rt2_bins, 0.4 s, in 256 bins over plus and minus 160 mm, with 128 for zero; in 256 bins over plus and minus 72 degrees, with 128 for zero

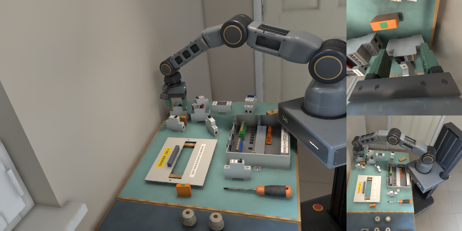R 504 -409 75, 0 0 -100, 89 -45 0, 60. Base. Camera 670 799 703, -10 -87 -49, -97 20 -16

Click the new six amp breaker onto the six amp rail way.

0 128 127 119 127 128 128 200 128 128 128
